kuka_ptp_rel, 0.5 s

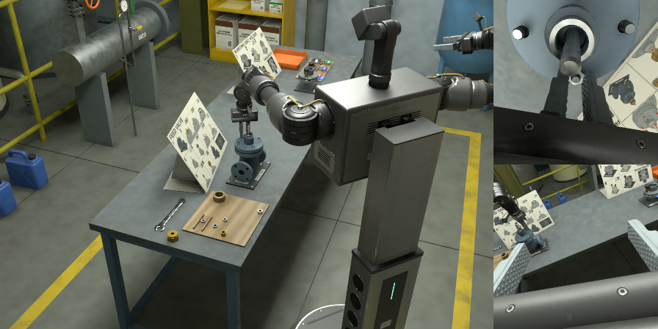R joints 91 125 -63 123 -35 38 -82, 333 -520 1394, 82 49 -29, 50 -87 -4, 110. L joints 88 -4 -133 32 -62 34 117, 683 160 978, 0 0 -100, 31 95 0, 16. Torso joints 870. Base. Camera -1101 979 2118, 76 -35 -55, -42 -91 0

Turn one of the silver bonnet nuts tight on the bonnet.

R: PTP_REL {A1 0.06, A2 0.07, A3 -0.05, A4 0.17, A5 0.03, A6 -0.08, A7 0.03}
L: PTP_REL {A1 0.87, A2 0.46, A3 -2.53, A4 2.80, A5 3.23, A6 1.11, A7 -59.62}
L: GRIP(0.0)
